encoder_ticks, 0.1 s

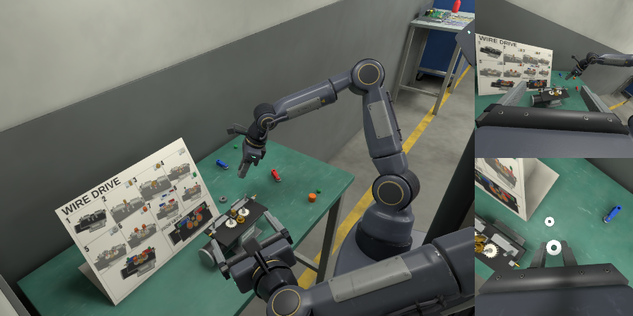R joints 18 28 33 96 140 -50 6, 540 -184 946, 32 13 -94, 39 -92 1, 29. L joints 28 -17 -6 121 64 72 84, 371 235 1144, 65 -73 -21, -68 -68 26, 110. Torso joints 449. Base. Camera 196 664 1664, 32 -75 -59, -93 -38 -2
2253,2364,2420,3135,3646,1480,2119,29,2363,1849,1980,3426,2777,2864,3003,110,449,0,0,2048

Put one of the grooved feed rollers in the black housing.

2246,2372,2502,3147,3684,1443,1979,19,2363,1849,1980,3426,2777,2863,3003,110,449,0,0,2048
